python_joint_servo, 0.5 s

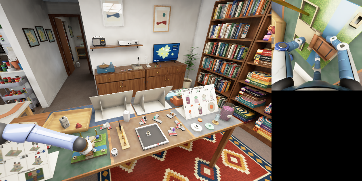R joints 37 68 -40 77 86 62 68, 465 -473 51, 53 5 -85, -85 -1 -53, 62, tips 0 -44 147, 36 17 153, -27 20 154. Torso joints 580. Base. Camera -126 -717 801, 87 -17 -47, -20 -98 -2
arm.servo_j([0.652, 1.189, -0.702, 1.338, 1.497, 1.078, 1.196])
arm.gripper.move(0.062)
arm.move_thumb(0.000, -0.044, 0.147)
arm.move_index(0.036, 0.017, 0.153)
arm.move_middle(-0.027, 0.020, 0.154)
torso.move(0.580)
base.move(0.000, 0.000, 0.000)

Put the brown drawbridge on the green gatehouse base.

arm.servo_j([0.717, 1.196, -0.636, 1.361, 1.580, 1.102, 1.081])
arm.gripper.move(0.058)
arm.move_thumb(0.000, -0.043, 0.147)
arm.move_index(0.033, 0.019, 0.153)
arm.move_middle(-0.022, 0.020, 0.154)
